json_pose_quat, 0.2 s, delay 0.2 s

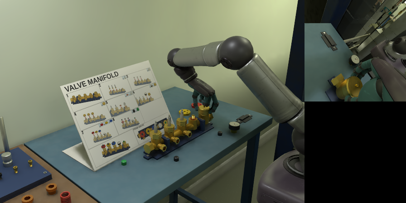R 500 -51 86, 0 0 -100, -92 -40 0, 40, tips 16 18 124, 24 72 125, 6 73 125, -10 43 56, -22 42 51. Base. Camera -217 966 632, 65 -65 -38, -71 -70 -1
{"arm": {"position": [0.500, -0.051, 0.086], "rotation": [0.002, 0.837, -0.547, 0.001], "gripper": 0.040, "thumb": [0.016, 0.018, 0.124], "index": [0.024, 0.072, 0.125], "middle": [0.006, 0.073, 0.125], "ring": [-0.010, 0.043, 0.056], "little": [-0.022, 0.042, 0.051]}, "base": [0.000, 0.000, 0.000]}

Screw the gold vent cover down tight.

{"arm": {"position": [0.499, -0.050, 0.086], "rotation": [0.001, 0.882, -0.471, 0.001], "gripper": 0.043, "thumb": [0.016, 0.015, 0.124], "index": [0.024, 0.075, 0.125], "middle": [0.006, 0.075, 0.125], "little": [-0.021, 0.041, 0.052]}}
